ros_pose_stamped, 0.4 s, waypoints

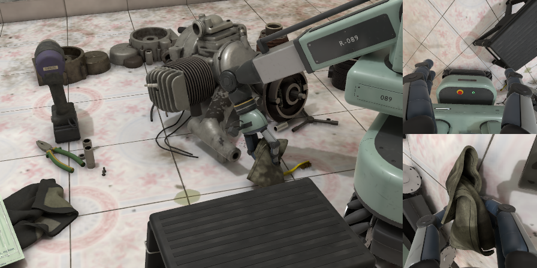R 88 -493 50, 16 55 -82, -24 -78 -57, 14, tips 0 -21 144, 12 10 145, -12 9 144. L 529 -7 525, 0 0 -100, 0 -100 0, 126, tips 0 75 145, 12 -74 147, -12 -74 147. Camera 1155 -11 895, -70 -46 -54, -53 85 -3
right_pose: {position: {x: 0.0879, y: -0.4927, z: 0.0497}, orientation: {x: -0.943, y: 0.140, z: -0.039, w: 0.298}}
right_gripper: {position: 0.0138}
right_thumb: {thumb_x: 0.0000, thumb_y: -0.0214, thumb_z: 0.1442}
right_index: {index_x: 0.0115, index_y: 0.0104, index_z: 0.1446}
right_middle: {middle_x: -0.0115, middle_y: 0.0088, middle_z: 0.1441}
left_pose: {position: {x: 0.5292, y: -0.0069, z: 0.5253}, orientation: {x: -1.000, y: 0.000, z: -0.002, w: 0.000}}
left_gripper: {position: 0.1261}
left_thumb: {thumb_x: 0.0000, thumb_y: 0.0752, thumb_z: 0.1454}
left_index: {index_x: 0.0115, index_y: -0.0741, index_z: 0.1465}
left_middle: {middle_x: -0.0115, middle_y: -0.0741, middle_z: 0.1465}

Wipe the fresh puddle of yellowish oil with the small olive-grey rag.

right_pose: {position: {x: 0.0880, y: -0.4956, z: 0.0489}, orientation: {x: -0.944, y: 0.139, z: -0.038, w: 0.295}}
right_gripper: {position: 0.0004}
right_thumb: {thumb_x: 0.0000, thumb_y: 0.0043, thumb_z: 0.1323}
right_index: {index_x: 0.0115, index_y: -0.0076, index_z: 0.1364}
right_middle: {middle_x: -0.0115, middle_y: -0.0061, middle_z: 0.1372}
left_pose: {position: {x: 0.5293, y: -0.0070, z: 0.5252}, orientation: {x: -1.000, y: 0.000, z: -0.002, w: 0.000}}
